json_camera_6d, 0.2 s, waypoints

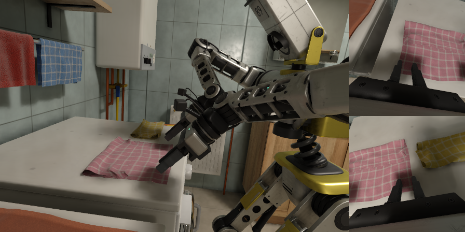R -18 68 750, -74 65 18, 4 -21 98, 26. L -27 117 527, -73 65 22, 11 -21 97, 26. Base. Camera 1120, 8 -97 -22
{"right": {"position": [-0.018, 0.068, 0.750], "rotation": [-0.671, -0.730, -0.130, 0.044, -0.215, 0.976], "gripper": 0.026}, "left": {"position": [-0.027, 0.117, 0.527], "rotation": [-0.676, -0.732, -0.078, 0.112, -0.207, 0.972], "gripper": 0.026}, "base": [0.000, 0.000, 0.000]}

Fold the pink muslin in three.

{"right": {"position": [-0.011, 0.079, 0.751], "rotation": [-0.628, -0.767, -0.133, 0.053, -0.213, 0.976], "gripper": 0.026}, "left": {"position": [-0.021, 0.127, 0.528], "rotation": [-0.628, -0.773, -0.086, 0.120, -0.206, 0.971], "gripper": 0.026}, "base": [0.000, 0.000, 0.000]}
